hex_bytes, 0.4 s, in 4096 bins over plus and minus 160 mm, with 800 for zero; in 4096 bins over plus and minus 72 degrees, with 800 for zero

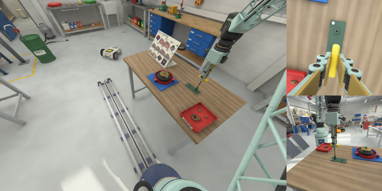R 504 534 614, 1 100 -1, 85 0 52, 16. Base. Camera 697, 0 78 62, 100 0 0

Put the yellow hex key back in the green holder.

8047FE91C800800800FF9800800800
